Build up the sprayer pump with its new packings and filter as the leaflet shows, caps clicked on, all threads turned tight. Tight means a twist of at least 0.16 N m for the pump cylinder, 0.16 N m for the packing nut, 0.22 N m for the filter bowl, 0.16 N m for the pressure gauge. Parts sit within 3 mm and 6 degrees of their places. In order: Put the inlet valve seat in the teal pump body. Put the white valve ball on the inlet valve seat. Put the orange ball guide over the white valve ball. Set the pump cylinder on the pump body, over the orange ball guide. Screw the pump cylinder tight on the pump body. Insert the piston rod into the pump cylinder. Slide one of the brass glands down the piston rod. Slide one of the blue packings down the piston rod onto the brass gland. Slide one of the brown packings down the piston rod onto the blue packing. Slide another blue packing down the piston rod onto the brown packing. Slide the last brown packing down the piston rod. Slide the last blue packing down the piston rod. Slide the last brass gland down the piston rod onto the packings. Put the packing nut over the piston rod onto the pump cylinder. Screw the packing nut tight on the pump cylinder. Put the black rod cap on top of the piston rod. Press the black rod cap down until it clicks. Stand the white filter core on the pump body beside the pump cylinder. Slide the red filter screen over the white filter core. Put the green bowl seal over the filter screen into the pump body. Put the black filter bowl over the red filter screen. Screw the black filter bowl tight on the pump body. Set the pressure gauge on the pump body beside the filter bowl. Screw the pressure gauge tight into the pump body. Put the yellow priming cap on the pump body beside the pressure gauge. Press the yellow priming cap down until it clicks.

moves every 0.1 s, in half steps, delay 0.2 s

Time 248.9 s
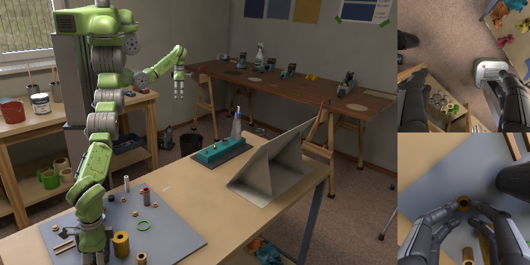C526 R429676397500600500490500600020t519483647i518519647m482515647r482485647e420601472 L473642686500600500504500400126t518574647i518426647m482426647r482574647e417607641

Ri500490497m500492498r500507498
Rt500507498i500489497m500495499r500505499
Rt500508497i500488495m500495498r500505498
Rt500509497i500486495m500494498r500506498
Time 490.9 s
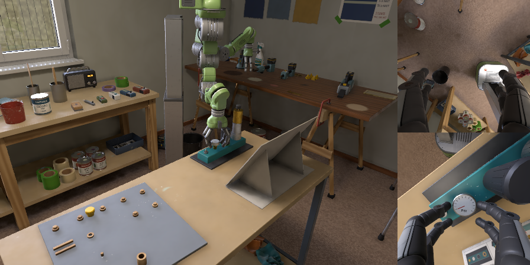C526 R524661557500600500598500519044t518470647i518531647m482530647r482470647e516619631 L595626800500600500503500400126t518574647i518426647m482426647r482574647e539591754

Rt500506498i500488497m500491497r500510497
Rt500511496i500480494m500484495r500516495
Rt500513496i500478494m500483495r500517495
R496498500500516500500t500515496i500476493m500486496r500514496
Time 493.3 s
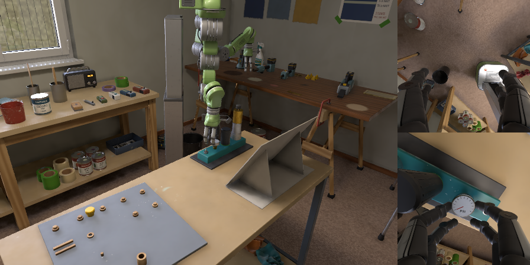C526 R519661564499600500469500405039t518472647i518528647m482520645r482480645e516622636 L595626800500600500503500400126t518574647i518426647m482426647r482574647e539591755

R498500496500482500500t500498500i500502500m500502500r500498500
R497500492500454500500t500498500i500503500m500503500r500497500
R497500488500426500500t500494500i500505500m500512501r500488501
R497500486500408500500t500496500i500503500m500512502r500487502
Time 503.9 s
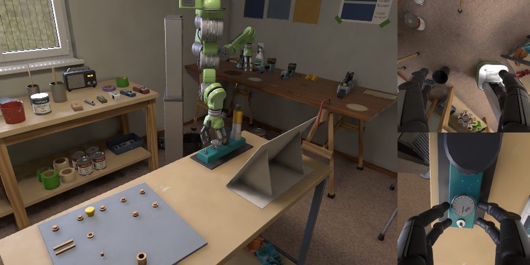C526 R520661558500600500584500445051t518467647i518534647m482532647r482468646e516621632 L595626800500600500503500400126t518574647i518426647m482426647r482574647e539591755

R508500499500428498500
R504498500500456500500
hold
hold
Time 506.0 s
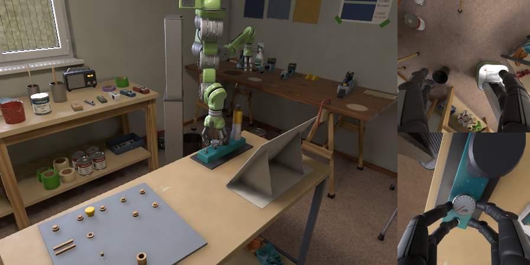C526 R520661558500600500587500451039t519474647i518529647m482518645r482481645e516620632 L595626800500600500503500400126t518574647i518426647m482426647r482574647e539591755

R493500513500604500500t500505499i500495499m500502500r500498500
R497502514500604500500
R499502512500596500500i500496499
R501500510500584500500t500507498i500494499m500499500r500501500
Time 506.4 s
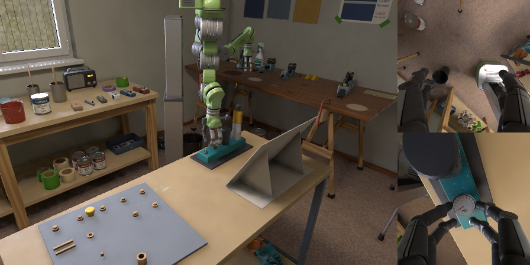C526 R518661561500600500531500405040t518473647i518529647m482520646r482479646e516622634 L595626800500600500503500400126t518574647i518426647m482426647r482574647e539591754

R501500506500560500500t500509498i500492498m500496499r500504499
R502502502500528500500t500511497i500491498m500495499r500505499
Rt500509498
Ri500492498m500499500r500501500
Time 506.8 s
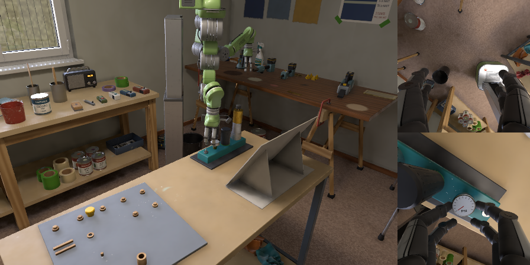C526 R518661564500600500473500404039t518473647i518528647m482520645r482479645e516622637 L595626800500600500503500400126t518574647i518426647m482426647r482574647e539591755

Rt501507498i500494498m500502500r500498500
Rt500504499i500497499m500501500r500499500
Rt500501500i500500501m500499500r500501500
R498500496500498500500t500499500i500501500m500501500r500499500
R498500496500496500500t500498500i500501500
R498500496500482500500t500498500i500502500m500503500r500497500
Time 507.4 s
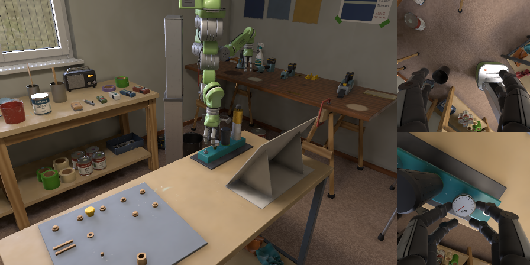C526 R519661564500600500469500405041t518472647i518529647m482517645r482482645e516622637 L595626800500600500503500400126t518574647i518426647m482426647r482574647e539591755

R497500492500456500500t500498500i500503500m500503500r500497500
R497500488500430500500t500495499i500506500m500511501r500489501
R497500486500414500500t500497500i500504500m500512502r500489502
R501500486500404500500i500501500
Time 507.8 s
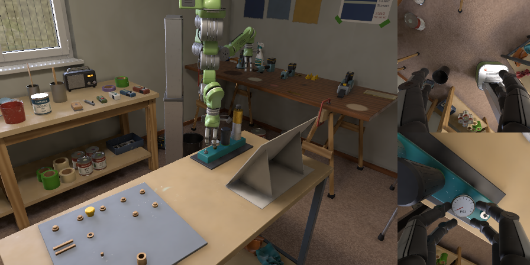C526 R518661563500600500491500400046t518469647i518531647m482520645r482479645e516622636 L595626800500600500503500400126t518574647i518426647m482426647r482574647e539591754

R503500486500402500500t501500500m500506501r500495501
R505500486500400500500
R507500487500400500500
R509498489500402500500
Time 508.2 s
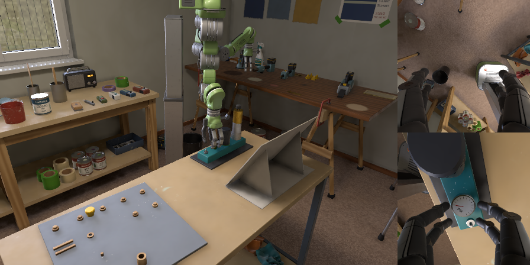C526 R519662560500600500556500417051t518466647i518533647m482532647r482468647e516621633 L595626800500600500503500400126t518574647i518426647m482426647r482574647e539591754

R511498491500402500500
R512500495500408498500t500501500
R510500497500418498500
R506500499500442500500
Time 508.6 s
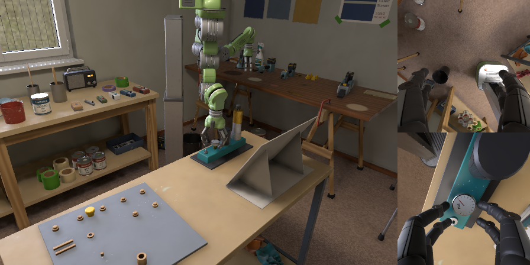C526 R522662558499600500597501474051t519466647i518533647m482532647r482468647e516620631 L595626800500600500503500400126t518574647i518426647m482426647r482574647e539591754

R502500500500472500500
R500500500
hold
hold
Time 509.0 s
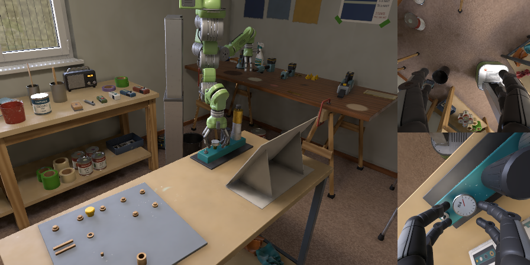C526 R523662557500600500600500509050t519467647i518533647m482532647r482468647e516619631 L595626800500600500503500400126t518574647i518426647m482426647r482574647e539591754

hold
Rt500503500i500497500m500497500r500503500
Rt500509500i500491500m500492500r500508500
Rt500512500i500488500m500488500r500512500
Rt500504499i500494499m500495499r500505499
Rt500510496i500482494m500486495r500514495
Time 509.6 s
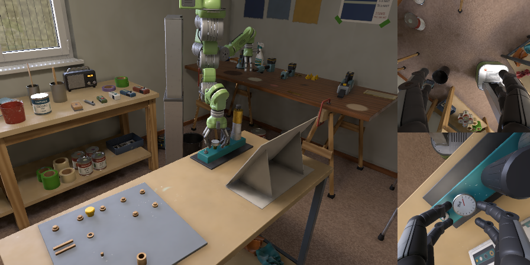C526 R523662557500600500600500508041t519473647i518530647m482528647r482472647e516619631 L595626800500600500503500400126t518574647i518426647m482426647r482574647e539591755

Rt500520491i500468486m500474488r500526488
R496500500500504500500t500526489i500462482m500469485r500531485
R492498501498528500500m500479490r500521490
R488498501500556500500t500529489i500459481m500484493r500516493
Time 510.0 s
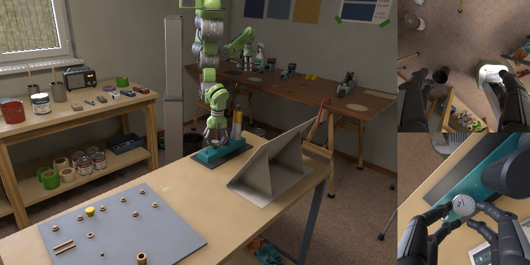C526 R523662557500600500600500508037t519475646i518527646m482507640r482493640e516619631 L595626800500600500503500400126t518574647i518426647m482426647r482574647e539591755

R486498503500580500500
R483498507500594500500t500528489i500460482
R485498509500598500500t500527489i500461483m500486493r500514493
R487500511500598500500t500524490i500463485m500488494r500512494
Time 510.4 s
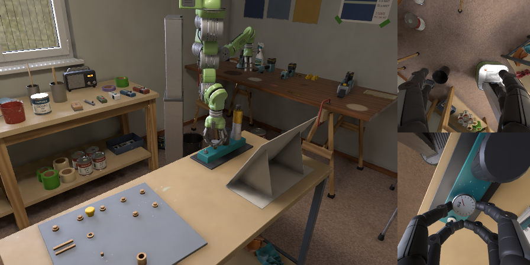C526 R521662558500600500593500464036t519475646i518527646m482505640r482495640e516620631 L595626800500600500503500400126t518574647i518426647m482426647r482574647e539591755

R491500511500600500500t500523491i500465486m500490495r500510495
R493498513500602500500t500522492i500467487m500491496r500509496
R495500514500602500500t500522492i500468488m500492496r500508496
R499500514500600498500i500469488
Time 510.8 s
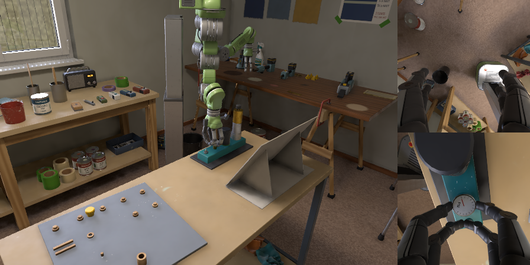C526 R519662560499600500547500412036t518475646i518527646m482506640r482495640e516621633 L595626800500600500503500400126t518574647i518426647m482426647r482574647e539591754

R501500512500590498500t501521493m500493497r500507497
R503500510500574498500i500470489
R508500505500544500500i499473490m500494497r500506497
R512500499500520500500t503520493i499474491r500505497
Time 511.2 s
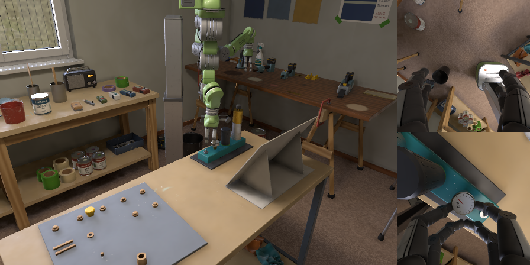C526 R517662563500600500483500401035t516475647i518525646m482506641r482494641e516622636 L594625800500600500503500400126t518574647i518426647m482426647r482574647e539591754

Rt502518494i500476491m500496498r500504498
Rt502517494i500478492m500498499r500503499
Rt501512496i500484495r500502499
R514500495500500498500t501504499i500494499m500499500r500501500
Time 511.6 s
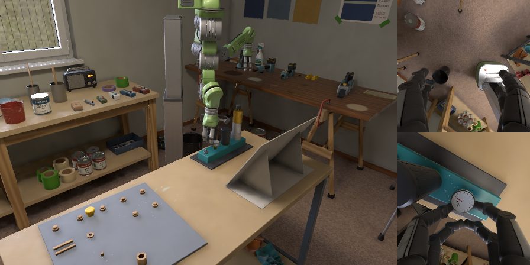C526 R517662564499600500470499405033t516476646i518524646m482506641r482494641e516622637 L594625800500600500503500400126t518574647i518426647m482426647r482574647e539591754

R514500495500498498500t501500500i500501500m500499500r500499500
Rt501499500i500501500m500501500
R510500495500494498500t501499500i500501500m500502500r500498500
R504502494500474498500t500500499i500500499m500503500r500498500
R499500492500450498500t501496499i500504499m500509501r500491501
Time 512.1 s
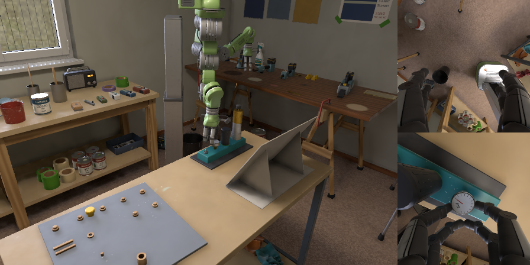C526 R518661564499600500471500404039t516472647i518527647m482507641r482492641e516622637 L594625800500600500503500400126t518574647i518426647m482426647r482574647e539591755

R495500490500430500500t502492500i500509500m500519504r500481504
R495500488500422500500t502491500i500509500m500520504r500480504
R499500488500426500500t502497500i500504500m500516503r500484503
R501498490500438500500t501502500i500499500m500509502r500491502
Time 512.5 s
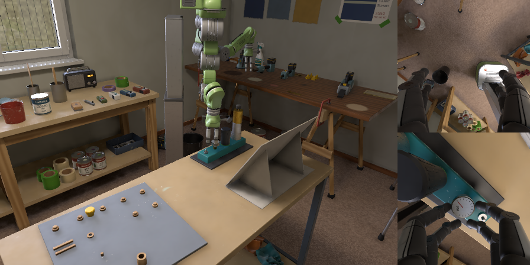C526 R519662562500600500495500400044t516469646i518530646m482513642r482487642e516622635 L595626800500600500503500400126t518574647i518426647m482426647r482574647e539591754

R501498494500464500500i500497500
R500500498500486500500t500503500
R498500498500498500500m500501500r500499500
Rm500501500r500499500
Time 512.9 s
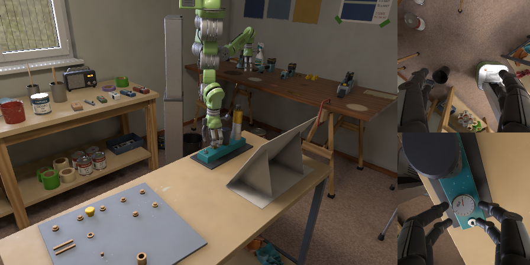C526 R519662560500600500544500410053t518466647i518534646m482532646r482468646e516622634 L595626800500600500503500400126t518574647i518426647m482426647r482574647e539591755

Rt500503500i500498500m500497500r500503500
Rt500508500i500492500m500491500r500509500
Rt500512500i500488500m500488500r500512500
Rt500507500i500492500m500497500r500503500
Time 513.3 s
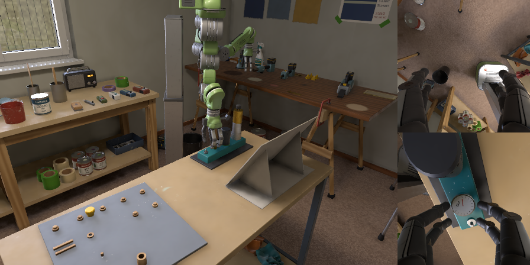C526 R519662560500600500545500411050t518467647i518533646m482532647r482468647e516622633 L595626800500600500503500400126t518574647i518426647m482426647r482574647e539591755

Rt500507497i500492497m500492497r500508497
Rt500517493i500477491m500480491r500520491
Rt500526489i500464483m500467484r500533484
Rt500526489m500474487r500526487
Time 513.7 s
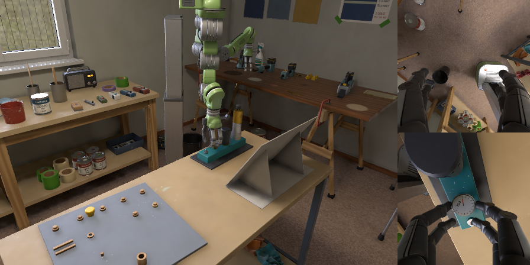C526 R519661560500600500544500410039t518472647i518528647m482523646r482477646e516621633 L595626800500600500503500400126t518574647i518426647m482426647r482574647e539591754

R500498500500504500500t500530488i500461482m500483492r500517492
R498498504500526500500
R497498508500550500500
R497498510500570500500
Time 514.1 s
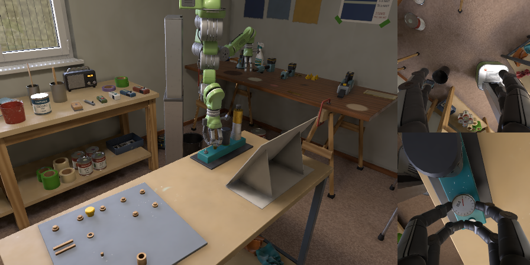C526 R518662560500600500544500410037t518474646i518526646m482505639r482495639e516622634 L595626800500600500503500400126t518574647i518426647m482426647r482574647e539591754

R499498512500582500500
R499498512498580500500t502528489i500463483m500485492r500515492
R505500510498566498500
R510500505500542498500t503526490i499466485m500486493r500514493
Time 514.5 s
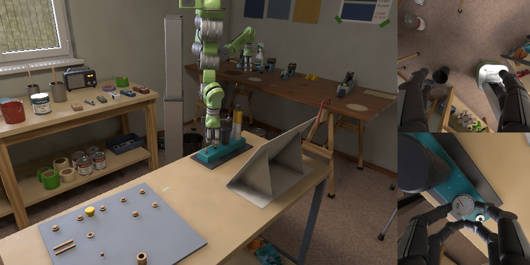C526 R518662562499600500501500400035t516474646i518525646m482505640r482495640e516622635 L595626800500600500503500400126t518574647i518426647m482426647r482574647e539591754

Rt503525490i500467486m500487494r500513494
Rt502523492i500470488m500489495r500511495
Rt502521492i500472489m500491496r500509496
Rt502516495i500479493m500493497r500507497
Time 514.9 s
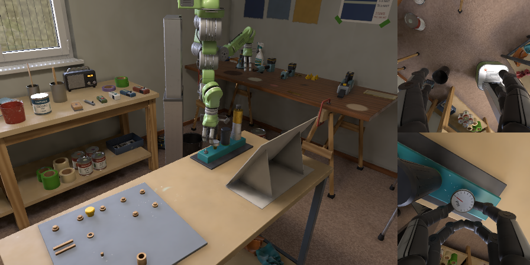C526 R516662564499600500471499404031t516476646i518523645m482505640r482495640e516622637 L594625800500600500503500400126t518574647i518426647m482426647r482574647e539591754

Rt501505498i500492498m500498499r500502499
Rt501500500i500501500m500500499r500500499
Rt501499500m500501500r500499500
Rt501499500i500501500m500501500r500499500
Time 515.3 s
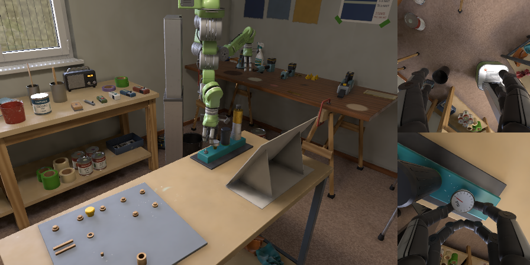C526 R517662564499600500470499405033t515475646i518524646m482506641r482494641e516622637 L594625800500600500503500400126t518574647i518426647m482426647r482574647e539591755

Rt500500499i500500499m500502500r500498500
Rt501497499i500504499m500508501r500492501
Rt502492499i500509500m500520504r500480504
Rt502492500i500509501m500521505r500480505
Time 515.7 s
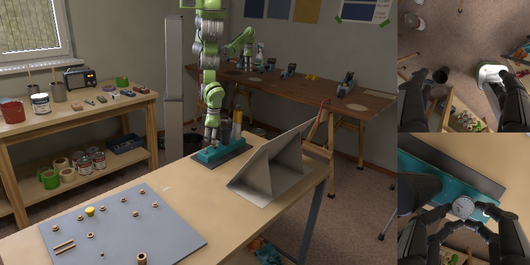C526 R519662564499600500470500405041t516471646i518528646m482508641r482492641e516622637 L595626800500600500503500400126t518574647i518426647m482426647r482574647e539591755

Rt501497501i500504501m500517504r500484504
Rt501502501i500499501r500491502
Ri500497500m500505501r500495501
hold
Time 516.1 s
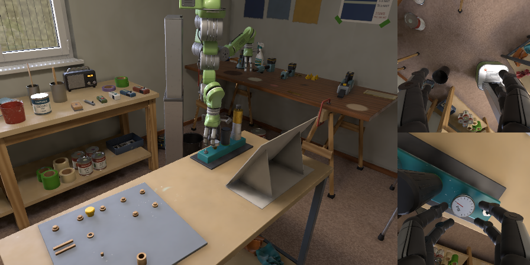C526 R519662564500600500470500405055t518464647i518536646m482529646r482471646e516622637 L595626800500600500503500400126t518574647i518426647m482426647r482574647e539591754

Rr500498500
hold
R498496500t500503500i500498500m500497500r500503500
R498480500t500504499i500496499m500496499r500505499
R497462494500496500500t500511498i500485497m500484497r500516497
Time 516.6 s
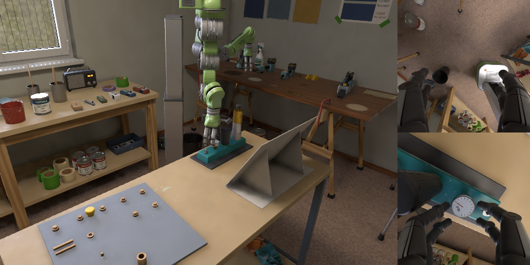C526 R519662564500600500470500405050t518467647i518533646m482533647r482467647e516622637 L595626800500600500503500400126t518574647i518426647m482426647r482574647e539591755

R496448474500478500500t500501500i500499500m500499500r500501500
R496446451500460500500t500507498i500491498m500490498r500509498
R496462429500440500500t500497501i500505502m500506502r500494502
R496484411500424500500r500495501
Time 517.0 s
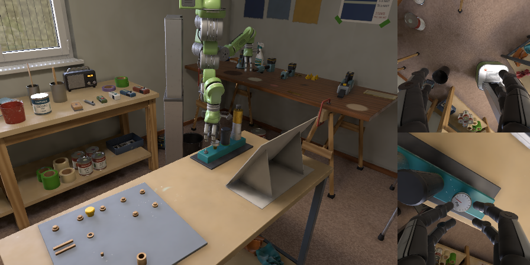C526 R518655562500600500476500403034t518474646i518524645m482523645r482477645e516620633 L595626800500600500503500400126t518574647i518426647m482426647r482574647e539591754

R494506401500416500500
R495522399500416498500m500503500
R494534407498422498500t500499500
R495540417496428500500
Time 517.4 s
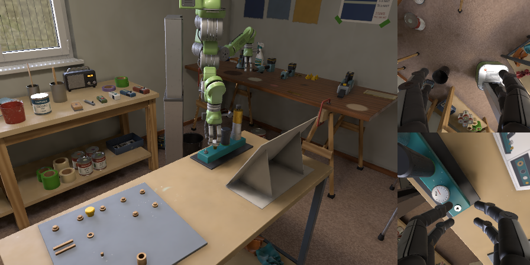C526 R518651545499600501526501403040t518472647i518528647m482528647r482472646e516614617 L595626800500600500503500400126t518574647i518426647m482426647r482574647e539591755

R497540444496448500500
R499534468498470500500
R497520486
Re499476506
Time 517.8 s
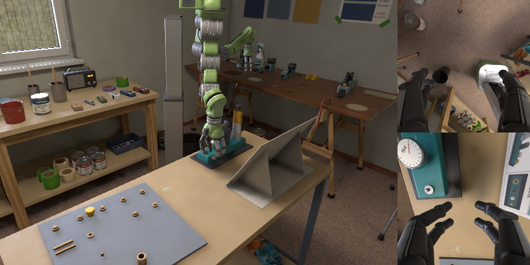C526 R517659528500600501569501428042t518471647i518529647m482529647r482471646e516613603 L595625800500600500503500400126t518574647i518426647m482426647r482574647e539591755

Re501478510
R498498502498500500500
hold
B497497499
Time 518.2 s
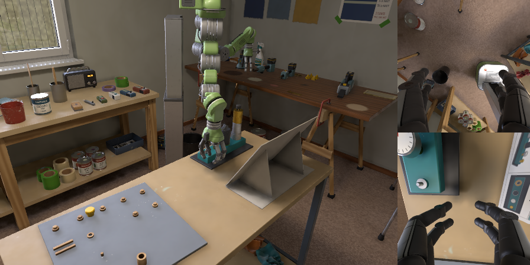C526 R517662526500600501573501431042t518471647i518529647m482529647r482471646e516613601 L595626800500600500503500400126t518574647i518426647m482426647r482574647e539591755

B491491496
B483484493
B475477490
B468471488
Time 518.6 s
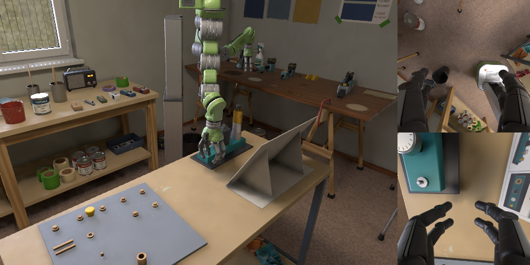C526 R516661525499600500572500431042t518471647i518529647m482529647r482471646e515613600 L595626799500600500503500400126t518574647i518426647m482426647r482574647e538591753

B462466485
B458462483
B454458482
B451455481
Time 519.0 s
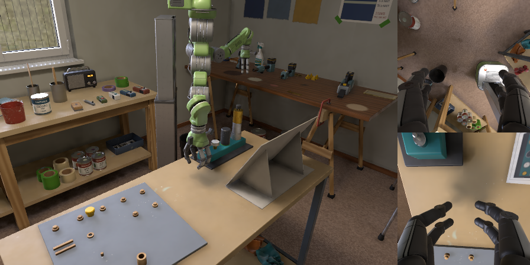C526 R497661512500600500570500428042t518471647i518529647m482529647r482471646e499613588 L586626783500600500499500400126t518574647i518426647m482426647r482574647e528591739

B448453480
B448452479
B448452479
B449454480
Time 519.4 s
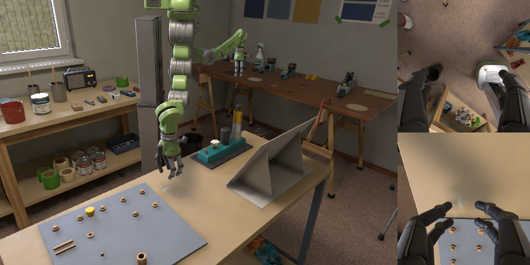C526 R468661494500600500566500425042t518471647i518529647m482529647r482471646e474613569 L571626759500600500493500400126t518574647i518426647m482426647r482574647e511591719

B451456481
B455460482
B460463484
B466468486
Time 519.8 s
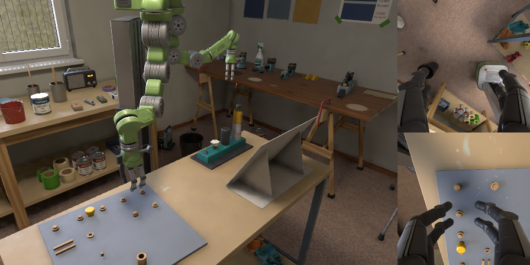C526 R439662477500600500562500421042t518471647i518529647m482529647r482471646e446613550 L556625736500600500488500401126t518574647i518426647m482426647r482574647e493591698

R504498504 B472474489
B479481492
B486487495
B494494497
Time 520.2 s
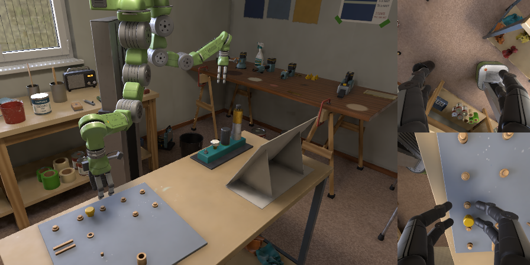C526 R412662463500600500558500418042t518471647i518529647m482529647r482471646e426613538 L541625717500600500483500401126t518574647i518426647m482426647r482574647e479591684

hold
hold
hold
hold
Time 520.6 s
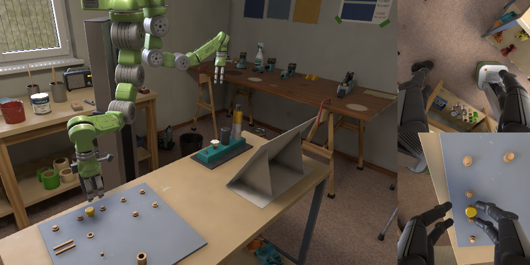C526 R406662461500600500557500418042t518471647i518529647m482529647r482471646e421613536 L538625713500600500482500402126t518574647i518426647m482426647r482574647e475591680

hold
hold
hold
hold
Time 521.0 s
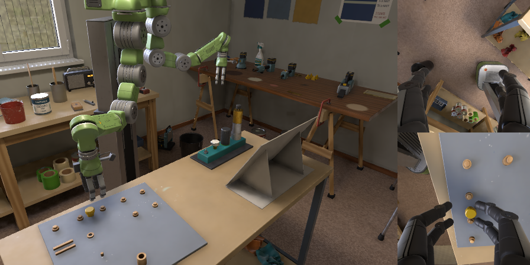C526 R407662461500600500557500418042t518471647i518529647m482529647r482471646e421613535 L539626714500600500482500402126t518574647i518426647m482426647r482574647e475591680

hold
R498484496500484500500
R497472488500466500500
R494474479500444500500
